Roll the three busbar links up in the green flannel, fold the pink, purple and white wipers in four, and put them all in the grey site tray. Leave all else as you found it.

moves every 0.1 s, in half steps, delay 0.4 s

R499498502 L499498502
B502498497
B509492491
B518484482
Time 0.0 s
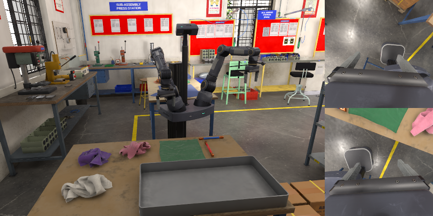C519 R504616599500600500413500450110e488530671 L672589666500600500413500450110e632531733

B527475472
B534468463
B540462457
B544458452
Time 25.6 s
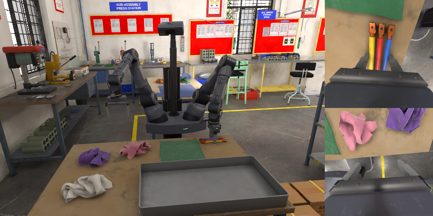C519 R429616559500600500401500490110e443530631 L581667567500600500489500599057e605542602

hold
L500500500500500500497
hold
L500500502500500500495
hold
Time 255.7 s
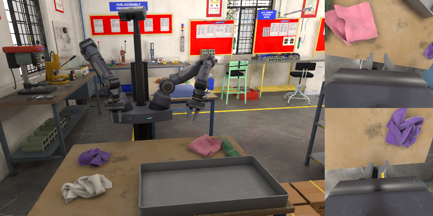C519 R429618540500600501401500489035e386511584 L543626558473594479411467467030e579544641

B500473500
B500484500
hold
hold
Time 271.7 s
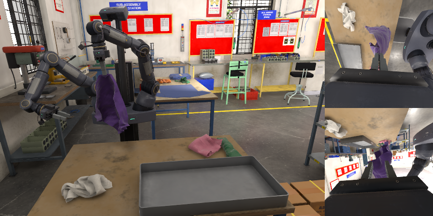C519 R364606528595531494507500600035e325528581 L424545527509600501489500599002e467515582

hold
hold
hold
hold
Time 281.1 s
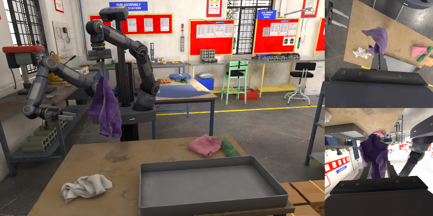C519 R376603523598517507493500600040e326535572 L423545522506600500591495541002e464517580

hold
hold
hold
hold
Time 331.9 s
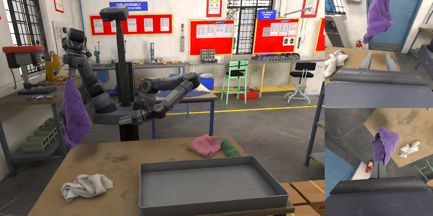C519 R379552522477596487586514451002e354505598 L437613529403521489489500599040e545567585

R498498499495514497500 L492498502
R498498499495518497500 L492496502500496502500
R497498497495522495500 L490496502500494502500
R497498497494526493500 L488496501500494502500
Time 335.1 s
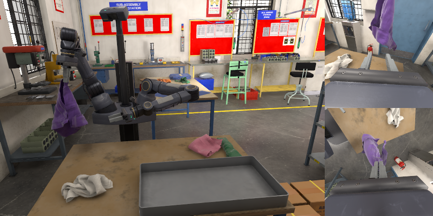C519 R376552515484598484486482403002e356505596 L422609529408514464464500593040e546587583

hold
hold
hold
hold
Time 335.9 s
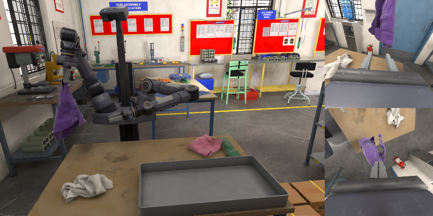C519 R376552515484598484486482403002e356505596 L422609529408514464464500593040e546587583

hold
hold
hold
hold
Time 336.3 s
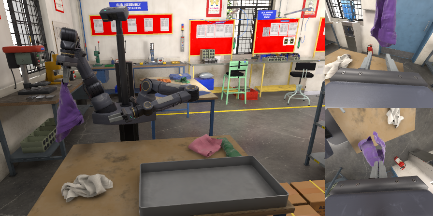C519 R376552515484598484486482403002e356505596 L422609529408514464464500593040e546587583

hold
hold
hold
hold
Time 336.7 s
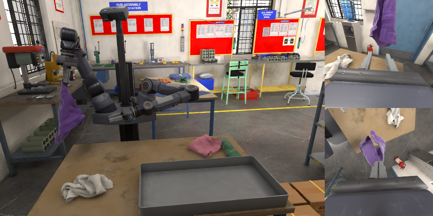C519 R376552515484598484486482403002e356505596 L422609529408514464464500593040e546587583

hold
hold
hold
hold
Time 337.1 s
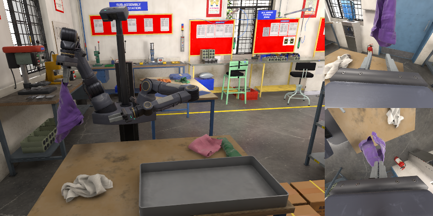C519 R376552515484598484486482403002e356505596 L422609529408514464464500593040e546587583

hold
hold
hold
hold
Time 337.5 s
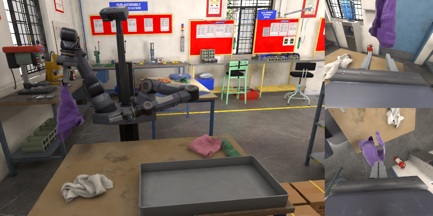C519 R376552515484598484486482403002e356505596 L422609529408514464464500593040e546587583

hold
hold
hold
hold
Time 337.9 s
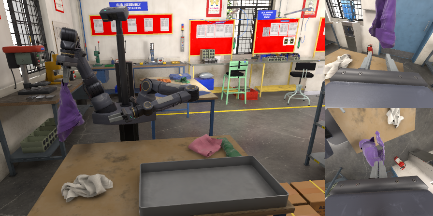C519 R376552515484598484486482403002e356505596 L422609529408514464464500593040e546587583

hold
hold
hold
hold
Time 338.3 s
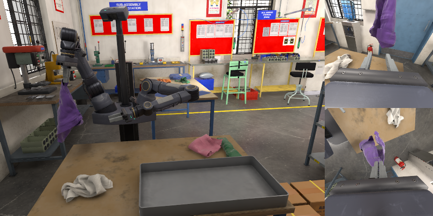C519 R376552515484598484486482403002e356505596 L422609529408514464464500593040e546587583

hold
hold
hold
hold
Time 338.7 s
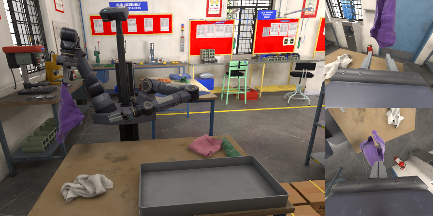C519 R376552515484598484486482403002e356505596 L422609529408514464464500593040e546587583

hold
hold
hold
hold
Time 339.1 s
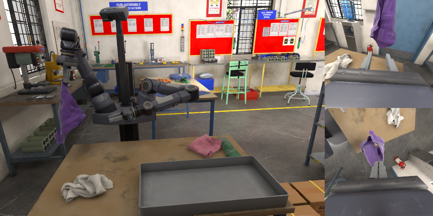C519 R376552515484598484486482403002e356505596 L422609529408514464464500593040e546587583

hold
hold
hold
hold
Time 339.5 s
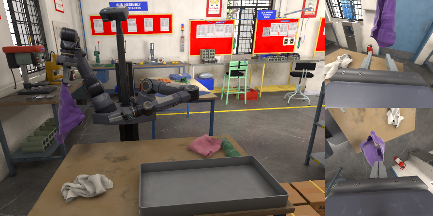C519 R376552515484598484486482403002e356505596 L422609529408514464464500593040e546587583

hold
hold
hold
hold
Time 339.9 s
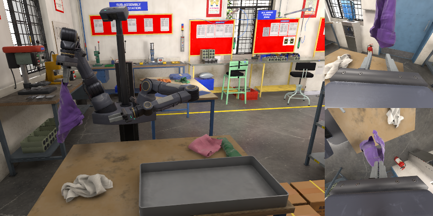C519 R376552515484598484486482403002e356505596 L422609529408514464464500593040e546587583

hold
hold
hold
hold
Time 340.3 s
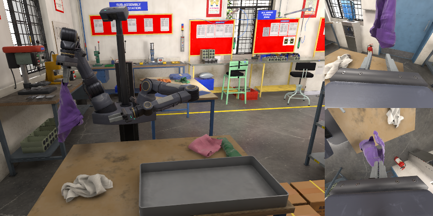C519 R376552515484598484486482403002e356505596 L422609529408514464464500593040e546587583

hold
hold
hold
hold
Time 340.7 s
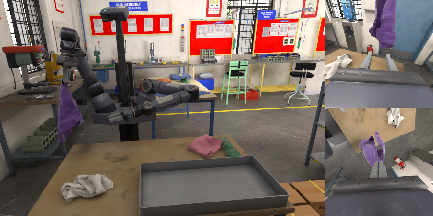C519 R376552515484598484486482403002e356505596 L422609529408514464464500593040e546587583

L493496498496500499500
L485492489491500498500
L472486478485502496500
L462482470478504495500
L452476462473504492500
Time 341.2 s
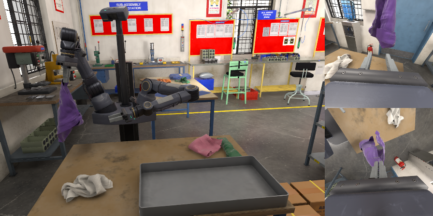C519 R376552515484598484486482403002e356505596 L422609529408514464464501593040e546587583

L448474457469504491500
L445472454467504492500
L445474454469504491500
L451476458471504493500
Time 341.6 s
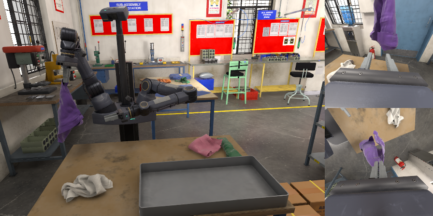C519 R376552515484598484486482403002e356505596 L416607523407512464466513593040e542588577

L456478463474504494496
L469484475480502495500
L480488484487502497500
L492494494
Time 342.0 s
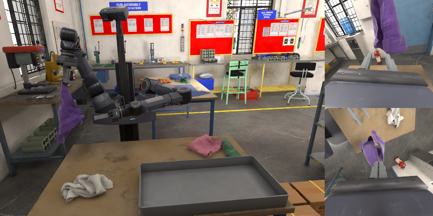C519 R376552515484598484486482403002e356505596 L405601514407510465470535589040e532586567

L498498499
hold
hold
hold
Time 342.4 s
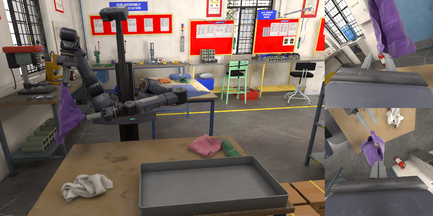C519 R376552515484598484486482403002e356505596 L399599508407509465473547584036e525585561

hold
hold
hold
hold
hold
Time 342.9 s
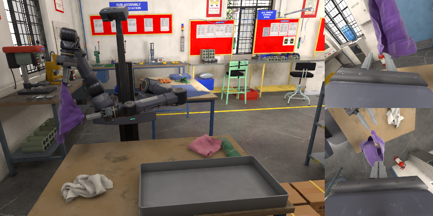C519 R376552515484598484486482403002e356505596 L399599508407509465473547584036e525586561

hold
hold
hold
hold
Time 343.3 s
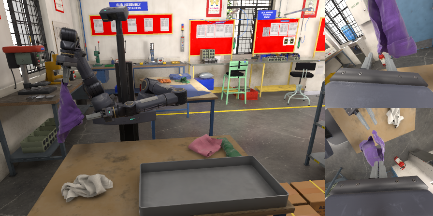C519 R376552515484598484486482403002e356505596 L399599508407509465473547584036e525586561

hold
hold
hold
hold
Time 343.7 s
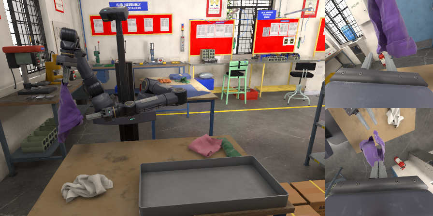C519 R376552515484598484486482403002e356505596 L399599508407509465473547584036e525586561

hold
hold
L491498498
L480498493
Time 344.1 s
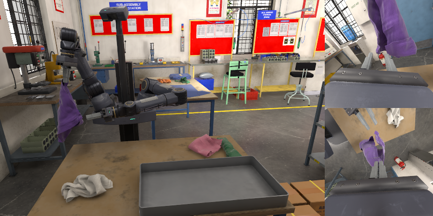C519 R376552515484598484486482403002e356505596 L399599508407509465473547584036e525586561

L468498485
L460498481
L465498484
L472498488
hold
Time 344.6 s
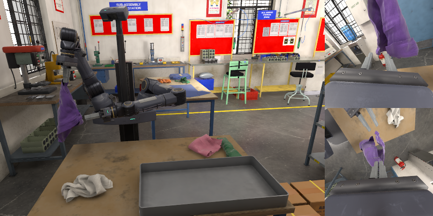C519 R376552515484598484486482403002e356505596 L396599507407509465473547584036e523586560

hold
hold
L500498502
hold
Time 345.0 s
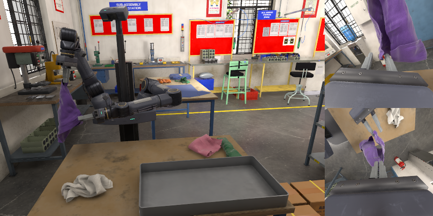C519 R376552515484598484486482403002e356505596 L390599503407509465473547584036e516586556

hold
hold
L500498502500500500464
hold
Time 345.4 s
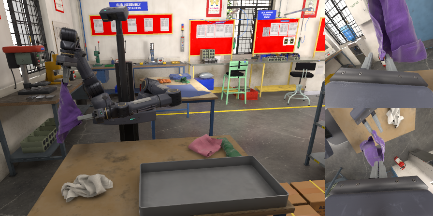C519 R376552515484598484486482403002e356505596 L390598503407509465473547584036e516586555

hold
hold
hold
hold
hold
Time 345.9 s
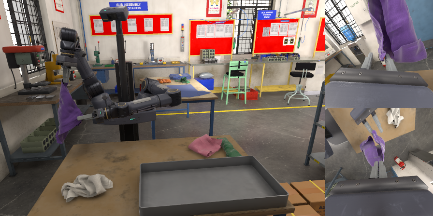C519 R376552515484598484486482403002e356505596 L389598503407509465473547584036e515585555

hold
hold
hold
hold
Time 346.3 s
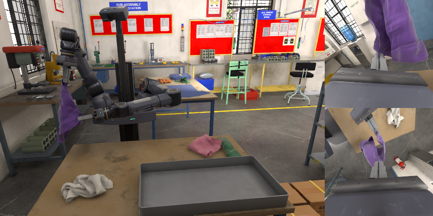C519 R376552515484598484486482403002e356505596 L389598503407509465473547584002e515585555

hold
hold
hold
hold
hold
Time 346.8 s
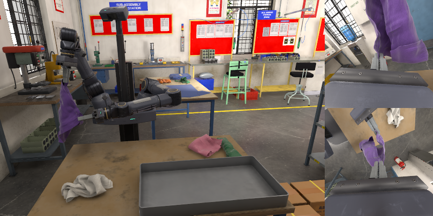C519 R376552515484598484486482403002e356505596 L389598503407509465473547584002e515585555

hold
hold
hold
R500498502500498500500
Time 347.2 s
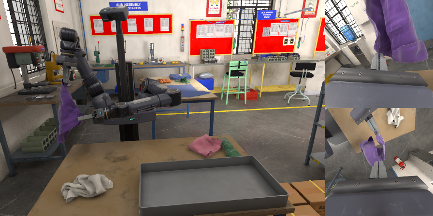C519 R376552515484598484486482403002e356505596 L389598503407509465473547584002e515585555

R499498502500496500500 L503498503500500498500
R497498503500492502500 L505498505501500498500
R497498503503486503500 L505496505503502497500
R495498503503482505500 L505494505504502499500
R492498502505478505500 L508494506506502499500
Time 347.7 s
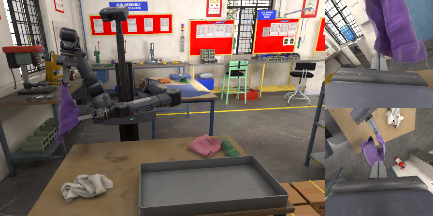C519 R376552515484598484487482403002e356505596 L389598503407509465473547584002e515585555

R490500502505476505500 L510494508507502496500
R490500502505472505500 L510494508507502496500
R490500500506470507500 L510492508507502496500
R490498500506468507500 L510492508507502496500
